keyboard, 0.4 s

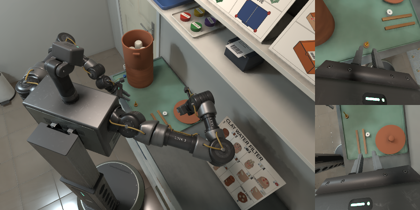R 144 1059 731, -27 87 42, 84 0 55, 26. L -184 1217 935, 64 76 4, 6 0 -100, 26. Base. Camera 1317, 1 81 58, 100 -1 0

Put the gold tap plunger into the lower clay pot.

L> d31 f34 w3 x6
